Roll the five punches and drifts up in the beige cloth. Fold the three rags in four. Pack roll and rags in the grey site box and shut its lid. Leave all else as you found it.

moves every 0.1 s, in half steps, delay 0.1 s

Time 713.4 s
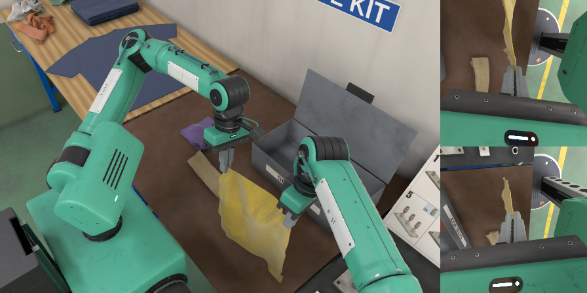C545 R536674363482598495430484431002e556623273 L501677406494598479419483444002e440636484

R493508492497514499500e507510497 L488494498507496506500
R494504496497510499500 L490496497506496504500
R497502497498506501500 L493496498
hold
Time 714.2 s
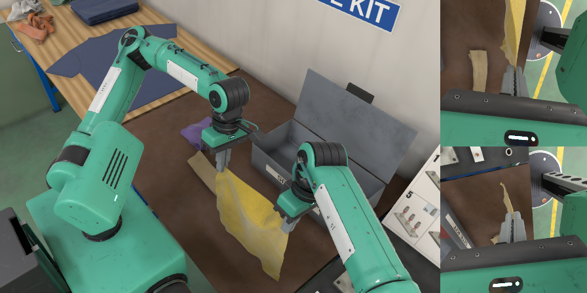C545 R535675361481598495423482438002e556624272 L499676406490598484421483441002e441632482

hold
hold
hold
hold
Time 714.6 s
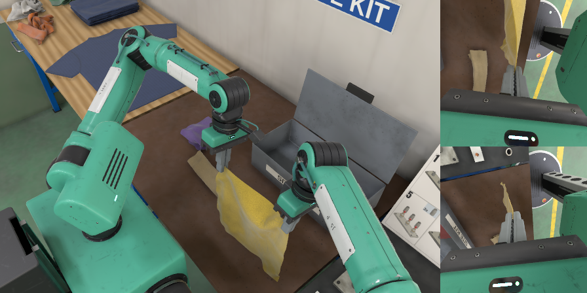C545 R535675361481598495423482438002e556624272 L499676406490598484421483441002e441632482

hold
hold
hold
hold
hold
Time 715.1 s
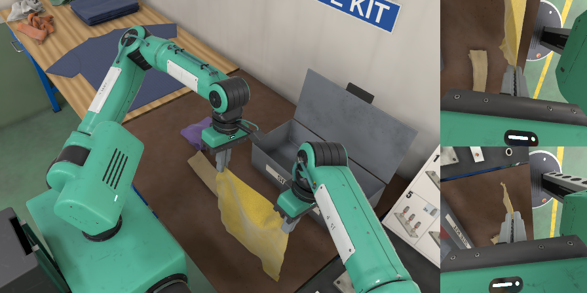C545 R535675361481598495423482438002e556624272 L499676406490598484421483441002e441632482

hold
hold
hold
R495500498 L497500497
R493506492 L491508493
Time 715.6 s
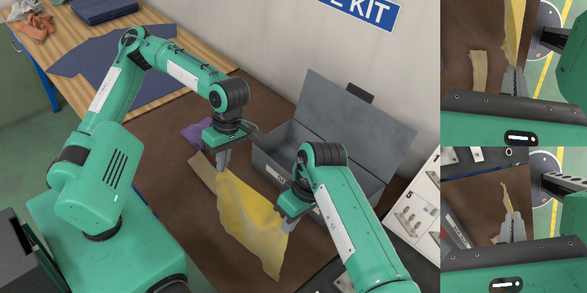C545 R535675361481598495423482438002e556624272 L499676406490598484421483441002e441632482

R490514485499502498500 L485516489
R486524480499502496500 L481524484503500501500
R485532478 L480532482
R490532487499500498500 L487534488
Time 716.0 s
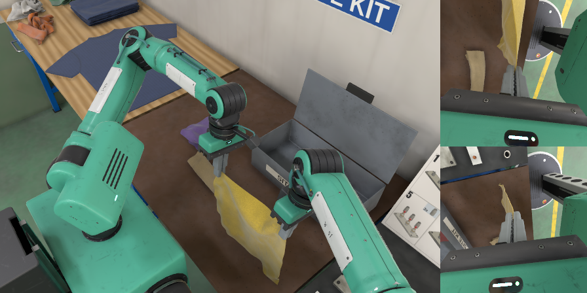C545 R533680358483598494423483439002e557627269 L496681403490598485421483441002e442633482

R501530497 L500530500
R516528513e508504514 L517528515e508514503
R529524525e510500524 L530524527500498500500e508516503
R533522530e514502529 L533522530e510520505
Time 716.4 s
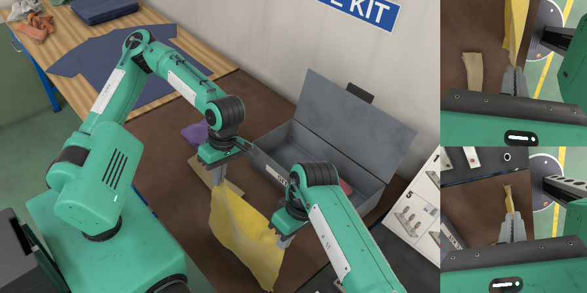C545 R535687359483598494423483439002e559629271 L498688404490598485422483440002e443636483

R531522529e514504529 L530522527e510520505
R530522527501500497500e513504527 L529522525e510518505
R531522524e512504525 L529520525
R529522525501500497500 L530522527503500497500
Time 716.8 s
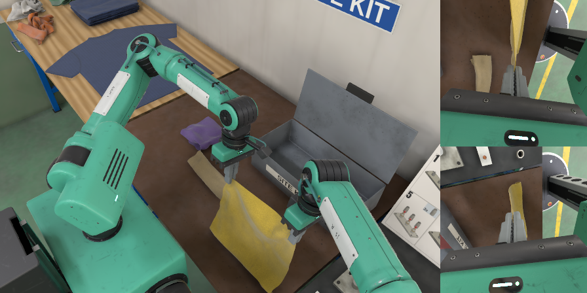C545 R543692365484598494423483439002e562629277 L506693410490598485422483440002e445640484

R530522527503500497500 L530524527
R530524527 L530524527
R529526525503502497500 L532524526501500497500
R529528525 L531526524503500497500
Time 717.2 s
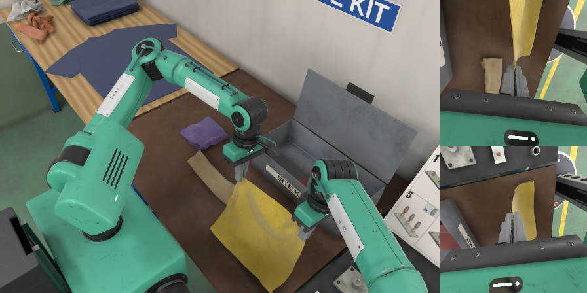C545 R549697370485599495423485438002e564631281 L512698415491599486422484440002e447643485

R529528525502500495500e508504527 L529526525504498494500e509512501
R529526525504500494500e508502525 L527528526e506512500
R527524524 L527526524502500495500
R526526522505500496500e517524521 L526526522504500494500
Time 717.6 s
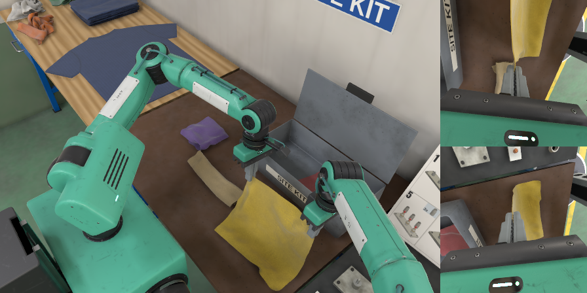C545 R557704376488599497422489438002e566633287 L520706421494599488421488439002e450648485

R528528521504500494500e521534515 L527526524504500494500
R528528523506502493500e517528517 L528528523506500493500
R527528524505502491500 L528528523506498493500
R523526521505500491500 L523526521506498493500
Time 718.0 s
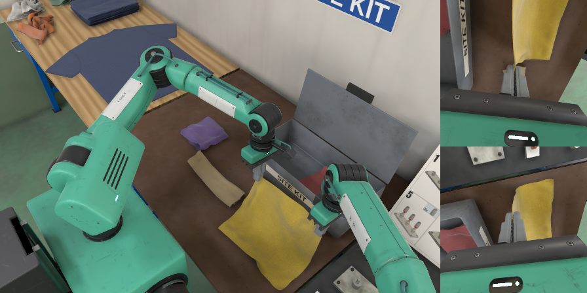C545 R564711381492600501421494439002e570638290 L527712427498600492421494439002e452651485

R521522520506500493500 L520522518505500491500
R516516513504502494500 L516516513504500494500
R507510508502500495500 L508510510503500497500
R501504504503500497500 L502504506
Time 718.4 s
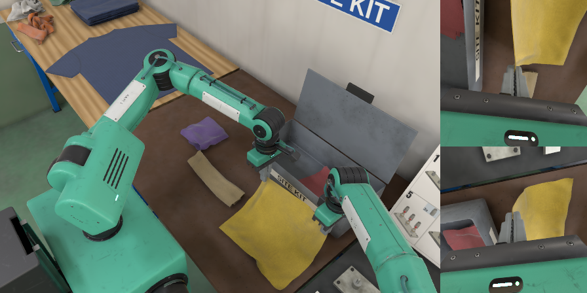C545 R569716385496600503421499439002e571640292 L531717430502600495421499439002e453652485

hold
hold
hold
hold
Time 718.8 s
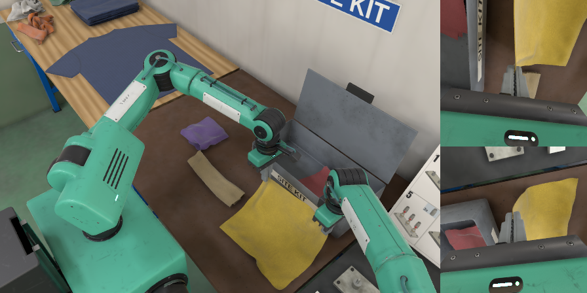C545 R569716385497600505421501439002e571640292 L532717431503600496421500439002e453653485

hold
R501496502 L501498502501498497500
R504496505 L506498504
R507498508501500497500 L510496509503500497500
R511498511503500497500 L514496514503500497500
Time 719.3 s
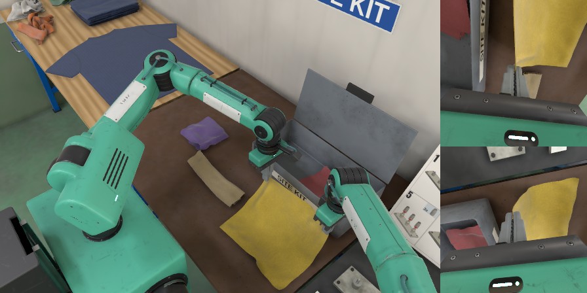C545 R570716386497600505421501439002e571640292 L533717431504600496421501438002e453653485

R513496512503500497500 L517496515502500495500
R514496514503500497500 L518496514504500494500
R514496514504500494500 L517494515504498494500e506494493
R513496510 L514494514503498497500
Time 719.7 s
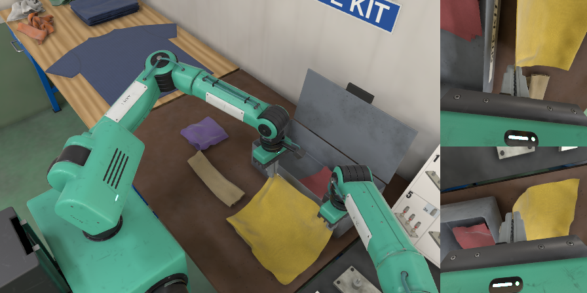C545 R574716389500600507421504439002e571640294 L538717435507600499421505438002e454653484

R509496507503500497500 L511496511503500497500
R504498505 L507498506
R501498502 L501498504
hold
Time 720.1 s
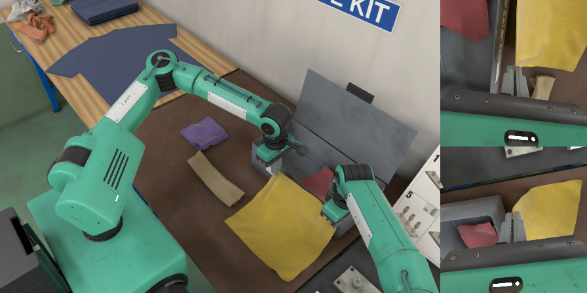C545 R576716390502600508421507439002e572641295 L540716437509600500422507438002e454652483

hold
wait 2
R495500498 L494500496
R490504495501500497500 L488504492501500497500
R486506493500502496500e498494501 L480508487503500497500
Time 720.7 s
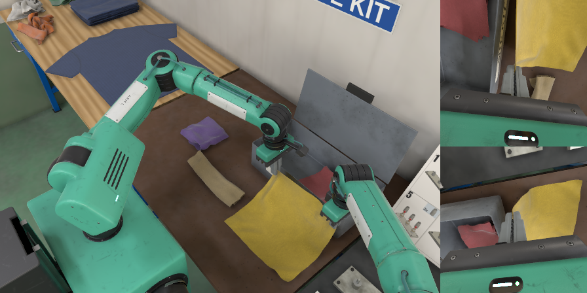C545 R575716390502600508421507439002e572641294 L540717436509600500422508438002e454652484

R483508490500502496500e497494499 L474512482504500499500
R480512487502500495500e499498492 L468514478504500499500
R477516485502500495500e501504491 L467518476505500496500
R474514484502500495500e506516487 L467516476505500496500
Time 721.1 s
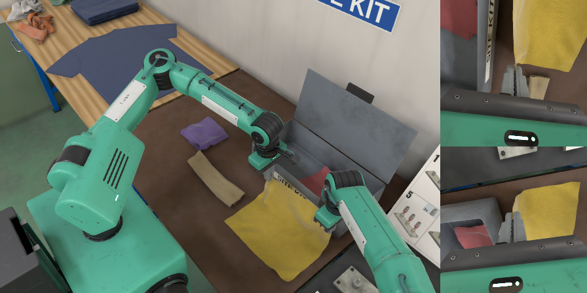C545 R572719388506599510421510439002e571640293 L534720432511599503422511438002e453652484

R474514482504500494500e508528482 L467516476503500497500
R476514482504500494500e506522483 L468516478505500496500
R472514479504500494500 L468514478504500494500
R470512478504502494500 L467512476504500494500
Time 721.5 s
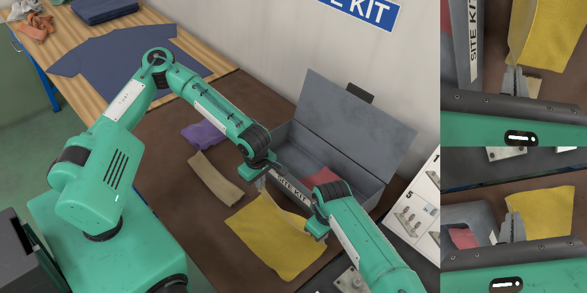C545 R566723383511599513422516440002e572644287 L526724427515599507423516439002e451651485

R467512476504502494500 L467514476504500494500
R467514476504500494500 L470514478504500494500
R469516476504500494500 L470516479504500494500e501496497
R470520478504500494500e504520483 L470520479504500494500
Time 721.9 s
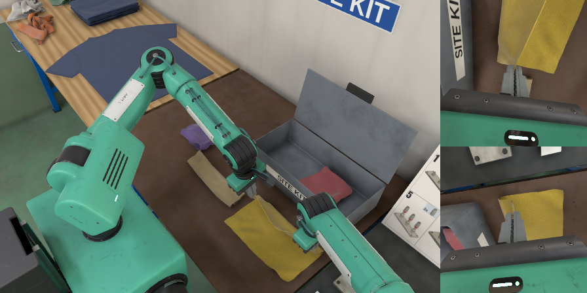C545 R559727378515598516422522441002e571645283 L520728422520598510423522439002e451650485

R470520478504500494500e509534484 L470522479504500494500
R472524479504500494500 L471524481504500494500
R473526481505500496500 L471526481504498494500
R474526482505500496500 L474526482505498496500
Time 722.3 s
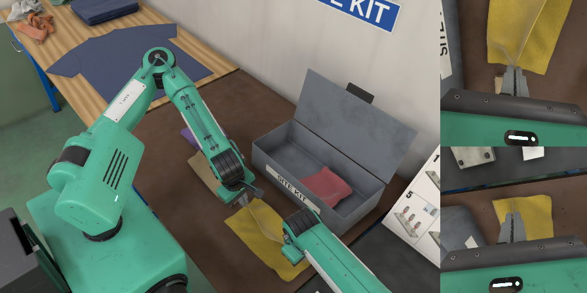C545 R554732374519596519423526441002e572650280 L514733418523596513425527440002e452650485

R476526484503500497500 L476526484503500497500
R479526485501500497500 L477528485501500497500
R482526486501500497500e506524500 L480526488501500497500
R482526488501500497500e509536496 L481526490
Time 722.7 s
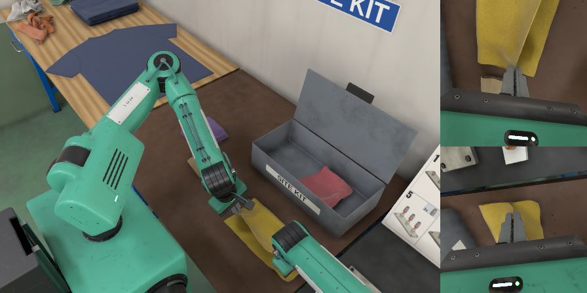C545 R549738370521596521424529442002e573654279 L509739414526595515425529440002e455653484

R482524488501500497500e508532499 L483524490502500499500
R488518492 L486520493
R491512495 L490514495501500497500
R495506498
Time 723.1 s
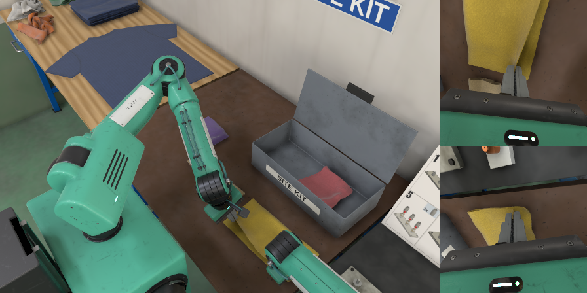C545 R547743368522595521424530442002e574660279 L506744412526595516426531440002e458656483

R496500500
hold
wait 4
L496500501
hold
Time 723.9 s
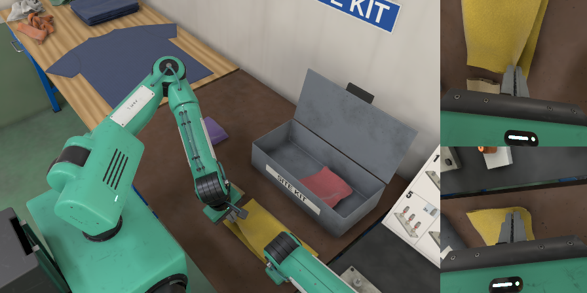C545 R546743368522595521424530442002e575660279 L506745412527595516426531441002e458657483

hold
L498498501
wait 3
R497498499 L497500499499500503500
R497500497500500500510 L497500497497500503510
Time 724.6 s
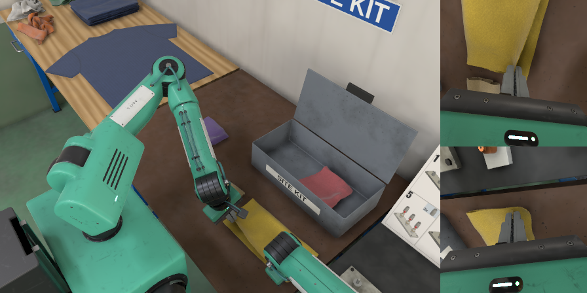C545 R546743368522595521424530442002e575660279 L506745413527595516426531440002e458657483

R496500495499500503505 L494498496499500503505
R494498496
R495496498500500500508 L494498496
R492498497500500500517 L492498497498500501517
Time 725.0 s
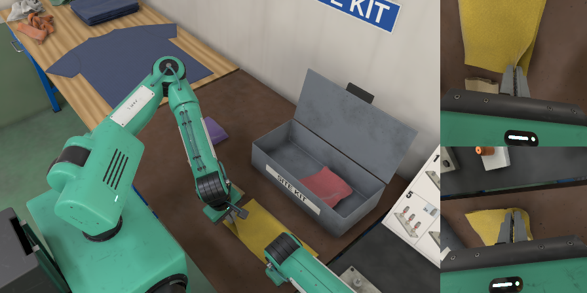C545 R546744367521596521424529442004e574661278 L505745412525596515425529440004e458657483

R491498495 L491498495
R491496495498500501505 L491498495500500500510
R491496495 L491496495500500500500
R489496494498500501500 L489496494499500503500
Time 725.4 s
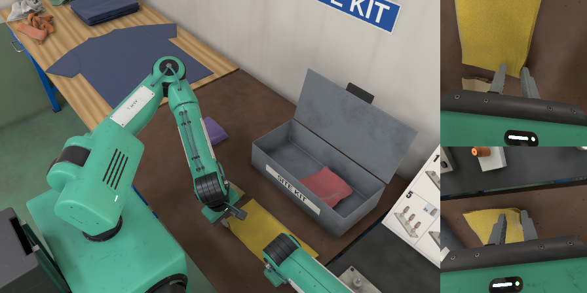C545 R544743366520596520424528442026e574661277 L504744411524596515425528440027e458657483

R482488488496500506500 L482490488496500506500
R477482485493500509500 L478484483493502509500e494492502
R476480484491500510500 L476480484491502510500e489488504
R480482487493498509503 L480482487490500508500
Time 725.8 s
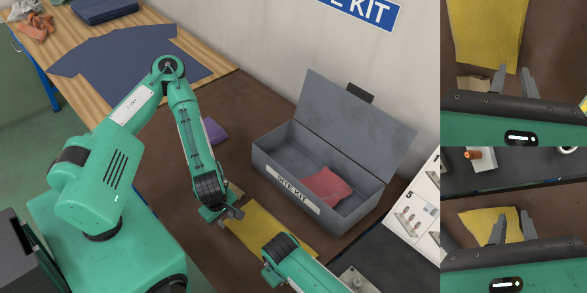C545 R541741363516597516422522441026e574660276 L500742408519598511423522440027e458656483

R486488493496498506500 L486488493
L495496498499500503500
hold
hold
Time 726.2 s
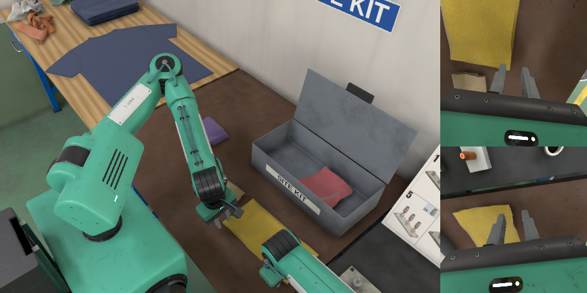C545 R539739362512598514422518440029e573658275 L498740407515598508423517439027e456655483

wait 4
R498498501
hold
hold
R501494502498498501500 L497494499501496497503
R502490506496494501503 L499490496501492497505
R506482510496486500500 L502484495500488496500
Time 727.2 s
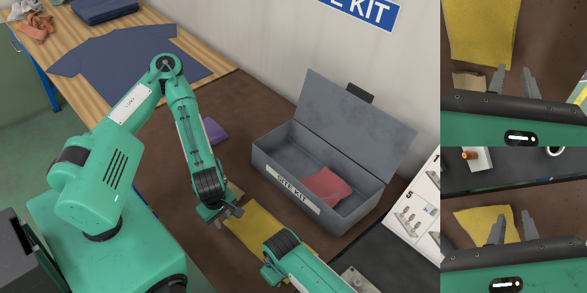C545 R539738362511599513423517439030e573658275 L498740406516598509424518437031e456655483

R508476514494480500503 L503480492500482496503
R509470518493476503500e498476518 L505474490502476493500
R512468519491474504503 L506470489501472491504
R513468521491470504500 L506470487500470489500
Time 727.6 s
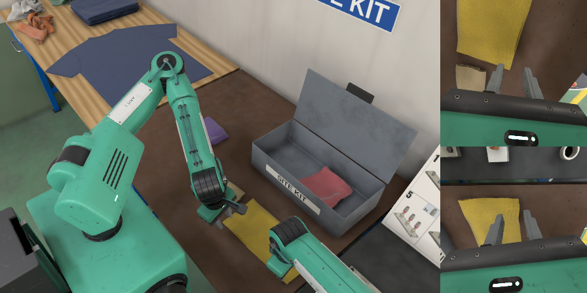C545 R542733366508599509434512426038e573654278 L500735404519597512436522427038e458652481

R513468523491468504504 L507472486500468489504
R513468521491466504500 L507472486500468489500
R510472520491466506503 L509474486499468487500
R506480521493468505500 L507482486499470487500e515482479
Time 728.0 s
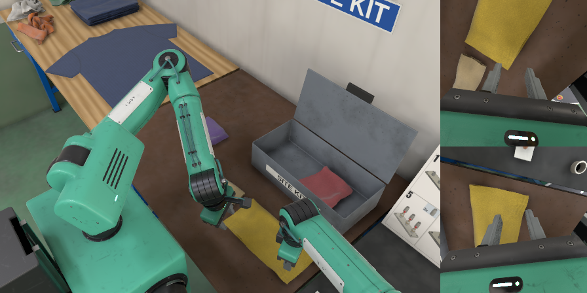C545 R545726371502600503457503410045e573650283 L502728401524595518461527412043e463646475

R505486519495470504500e501490525 L507488486499472487505
R501492519495472504500 L508492488499472487500
R498498518497472503504 L509496486499474486500
R495502521497470503500 L512500487497474486500
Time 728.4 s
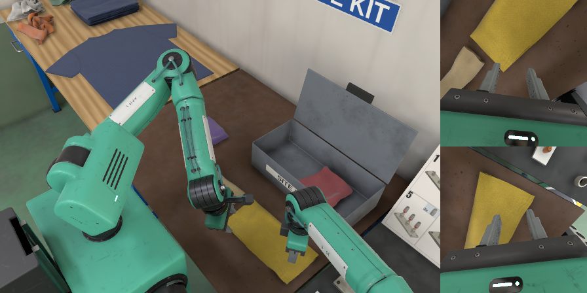C545 R546724374499600499476499403049e574649288 L504726398528593523481529406048e466644471

R492502523497468503503 L514502486497472486504
R489502526497468503500 L514502486498470484500
R488502529498466505500 L515502483497470482503
R486502531500466504500 L516502485495470481500
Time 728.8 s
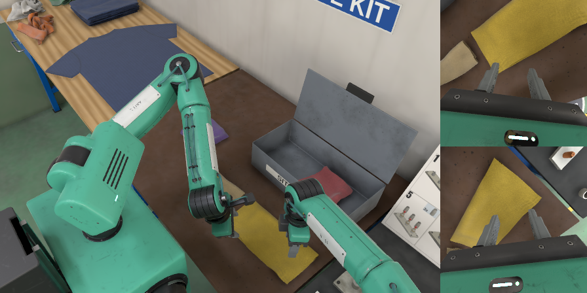C545 R545725380497600496500496400052e575650295 L508727395533590528505528404054e471644466

R486504531500466504504e504502542 L516502485495470481500
R485504532500466504500e502502542 L518504484495470481500
R484506530500466506500e501504540 L518504484495472481504
R484506530500468506500e503512540 L518502486495472481500
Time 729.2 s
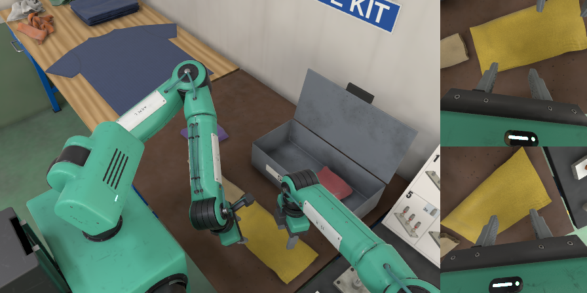C545 R542727388493600494530496405056e576650306 L513728391540586533534520408059e478647458

R482504531500470504504e502512542 L516502487495474481500
R482504531500470504500e501510540 L516504487495476483500e518506476
R483504528500472504500e501512536 L515504488493478483503
R485504523501476504500e499508530 L513502489493480483500
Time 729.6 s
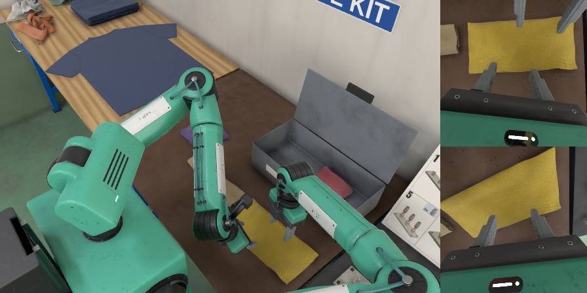C545 R539728394491599492549497413060e576652312 L517729389544582538551512415061e482648453

R487504520501478504500 L512502491496482484500
R488502520501482502500 L510502492497486488500
R489502515501486502500 L508500493496490491500
R491500510501490502500 L505500496497492493500
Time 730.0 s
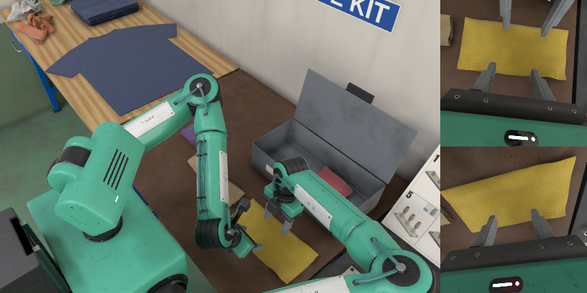C545 R537729398490599491562499422060e576654319 L520730386547579541563503422062e485650449

R494500507 L501500497
R497500503500498500500 L499500498499498498500
hold
hold
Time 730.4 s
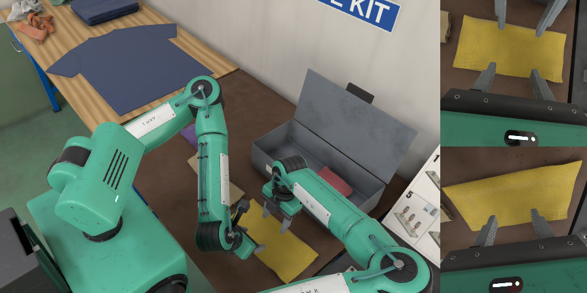C545 R536729399490599491565500424060e576654320 L520730386548578541565500424062e486651448

hold
R496506500500500500503 L501506504502502499503
R495516498499500503505 L506514509503502497504
R493526498497500503500 L509524512502502495500
R493534498497502503500 L513532512502502495500
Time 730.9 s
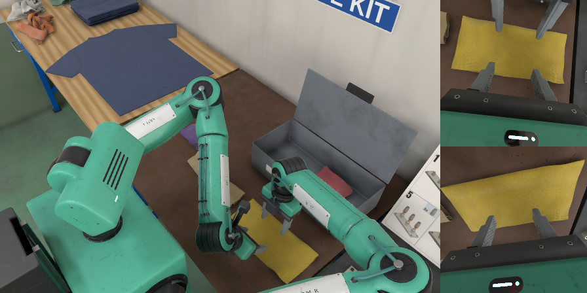C545 R536731399489599491565500424065e576656321 L521732387549577542564501424066e486651448

R493534498 L511532511503500497500
R495532498498500501500 L507530506e507516497
R495530498 L501528504e506512498
R495528498500500500500 L501526504
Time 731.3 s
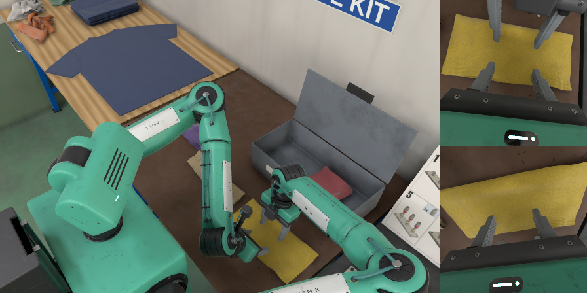C545 R535739399487598489565500424065e577660323 L524739389551575543564500423066e488655447

R496522500 L501520502
R496514500 L498514501
R497506499
hold
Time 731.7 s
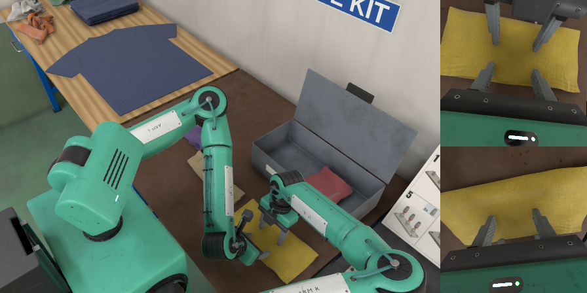C545 R534744399487598489565500424065e578663324 L525744389551575543564500423066e489658447

R498498501 L498498501
hold
hold
R498502501 L497500499
R497504499 L497502499
